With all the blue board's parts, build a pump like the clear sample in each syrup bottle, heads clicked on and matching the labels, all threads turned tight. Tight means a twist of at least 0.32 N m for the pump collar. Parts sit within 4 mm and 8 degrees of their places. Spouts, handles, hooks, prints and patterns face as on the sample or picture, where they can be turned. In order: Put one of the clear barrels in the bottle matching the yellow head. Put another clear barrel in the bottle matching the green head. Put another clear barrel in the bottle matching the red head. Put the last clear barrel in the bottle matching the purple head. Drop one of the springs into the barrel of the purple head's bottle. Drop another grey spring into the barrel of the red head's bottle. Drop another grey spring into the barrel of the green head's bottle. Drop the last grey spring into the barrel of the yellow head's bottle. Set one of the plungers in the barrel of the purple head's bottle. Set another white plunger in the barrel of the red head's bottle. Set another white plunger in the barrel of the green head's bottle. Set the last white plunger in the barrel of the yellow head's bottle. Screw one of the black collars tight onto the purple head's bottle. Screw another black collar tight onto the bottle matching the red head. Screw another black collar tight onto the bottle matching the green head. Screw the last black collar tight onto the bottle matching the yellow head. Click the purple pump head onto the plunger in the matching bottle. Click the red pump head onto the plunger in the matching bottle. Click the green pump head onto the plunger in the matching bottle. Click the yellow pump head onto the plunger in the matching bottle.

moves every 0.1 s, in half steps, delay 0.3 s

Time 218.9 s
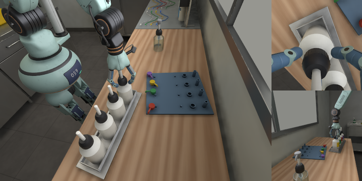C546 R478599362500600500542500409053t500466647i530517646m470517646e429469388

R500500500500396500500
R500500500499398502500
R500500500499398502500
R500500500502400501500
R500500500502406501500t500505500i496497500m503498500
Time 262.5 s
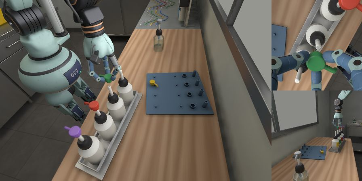C546 R469574342500600491408504539025t500478646i517509646m482510646e413459389

R495514479505494498500t500523488i472484481m529484481
R498518482504496499500t500529482i465480471m535480472
R498520493m535480472
R500520500
R501518503i465481472
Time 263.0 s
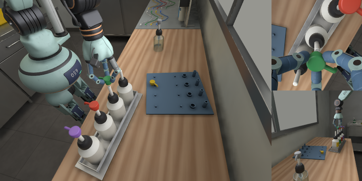C546 R468576340501600493407504537024t500479646i516509646m482510646e414460387

R502520501501500498500t500527484m535479472
R500522500
R499524502
R501526503
hold
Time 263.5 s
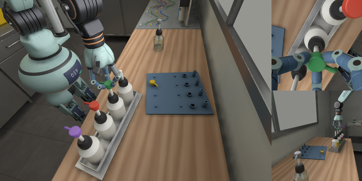C546 R469580339501600494407504537023t500481645i516509646m483510646e416462385

hold
R500518500
R500510500
R502502501
R502494501
